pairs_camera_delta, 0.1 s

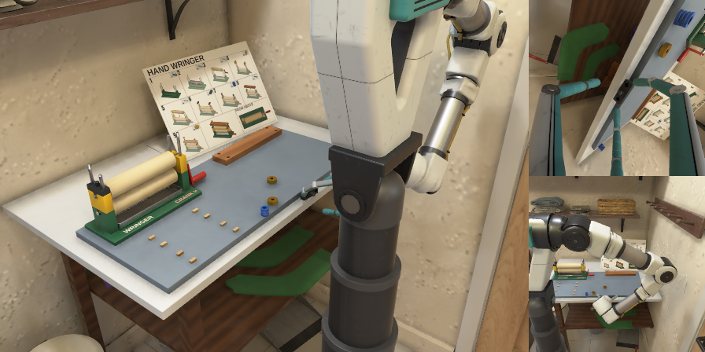R 142 52 1303, -52 26 81, -44 -90 1, 73, tips 0 -43 199, 37 21 199, -37 21 199. Base. Camera 706, -3 -87 -49

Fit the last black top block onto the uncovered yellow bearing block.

position x=-9 y=+5 z=+12 grip=+1 thumb thumb_x=+0 thumb_y=+0 thumb_z=+0 index index_x=+0 index_y=+0 index_z=+0 middle middle_x=+0 middle_y=+0 middle_z=+0 | base forward=+0 left=+0 turn_left=+0.0
